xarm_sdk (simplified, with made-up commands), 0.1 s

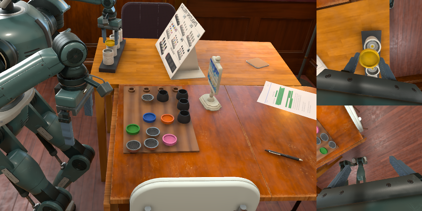R 400 -331 320, 1 0 -100, 0 -100 0, 110. L 185 539 144, 0 0 -100, -99 13 0, 54. Base. Camera 693 -911 838, -13 80 -58, 98 20 5
right.set_servo_cartesian([399.5, -330.6, 319.7, -180.0, -0.6, 0.0])
right.set_gripper_position(850)
left.set_servo_cartesian([184.9, 539.2, 143.7, 180.0, 0.2, -97.5])
left.set_gripper_position(418)
base.move(0.0, 0.0, 0.0)

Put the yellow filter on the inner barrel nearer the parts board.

right.set_servo_cartesian([399.5, -330.5, 319.1, -180.0, -0.6, 0.0])
left.set_servo_cartesian([166.0, 572.4, 144.3, 180.0, 0.5, -96.3])
left.set_gripper_position(381)
base.move(-0.1, 0.0, 0.0)
